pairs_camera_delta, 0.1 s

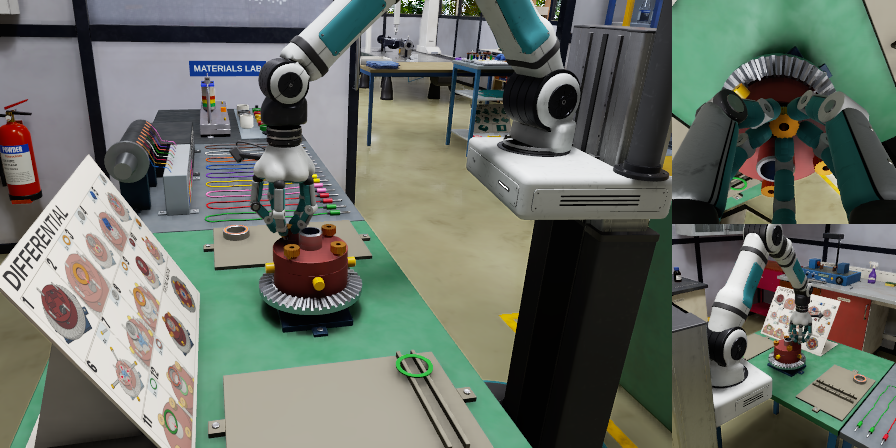R -92 1 982, -2 93 37, 98 -6 20, 22, tips 0 -19 146, 17 -6 146, 12 16 146, -11 16 146, -18 -6 146. Base. Camera 513, 2 -93 -37

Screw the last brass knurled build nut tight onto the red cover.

position x=+1 y=+2 z=+1 rotation rx=-0.4 ry=+19.0 rz=+7.6 grip=-15 thumb thumb_x=+0 thumb_y=+5 thumb_z=-3 index index_x=-8 index_y=+3 index_z=-4 middle middle_x=-5 middle_y=-6 middle_z=-4 ring ring_x=+4 ring_y=-7 ring_z=-4 little little_x=+8 little_y=+2 little_z=-4 | base forward=+0 left=+0 turn_left=+0.0
